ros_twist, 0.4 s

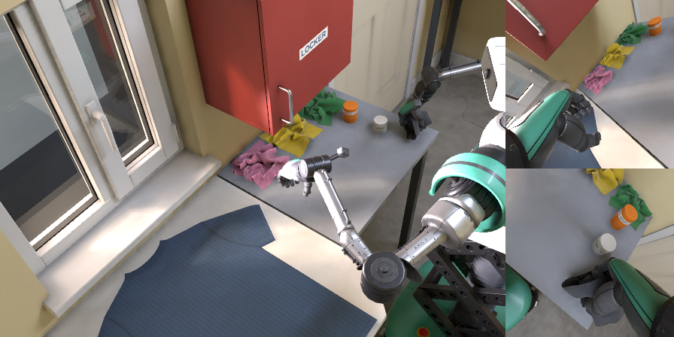R 410 -268 804, -39 -7 -92, 91 15 -39, 21, tips 15 29 124, 21 66 125, 4 65 125, -13 60 122, -28 62 110. L 494 302 968, 0 0 -100, -94 34 0, 40, tips 15 -20 124, 21 -74 125, 4 -75 125, -13 -75 122, -28 -77 109. Base. Camera -141 1103 2169, 49 -47 -73, -76 -64 -9

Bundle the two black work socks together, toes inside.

right_twist: {linear: {x: 0.000, y: -0.005, z: -0.049}, angular: {x: -0.01, y: 0.06, z: -0.04}}
right_gripper: {position: 0.020}
right_thumb: {thumb_x: 0.000, thumb_y: 0.000, thumb_z: 0.000}
right_index: {index_x: 0.000, index_y: 0.000, index_z: 0.000}
right_middle: {middle_x: 0.000, middle_y: 0.000, middle_z: 0.000}
right_ring: {ring_x: 0.000, ring_y: 0.000, ring_z: 0.000}
right_little: {little_x: 0.000, little_y: 0.000, little_z: 0.000}
left_twist: {linear: {x: 0.000, y: 0.000, z: 0.000}, angular: {x: 0.00, y: 0.00, z: 0.00}}
left_gripper: {position: 0.040}
left_thumb: {thumb_x: 0.000, thumb_y: 0.000, thumb_z: 0.000}
left_index: {index_x: 0.000, index_y: 0.000, index_z: 0.000}
left_middle: {middle_x: 0.000, middle_y: 0.000, middle_z: 0.000}
left_ring: {ring_x: 0.000, ring_y: 0.000, ring_z: 0.000}
left_little: {little_x: 0.000, little_y: 0.000, little_z: 0.000}
cmd_vel: {linear: {x: 0.000, y: 0.000}, angular: {z: 0.000}}
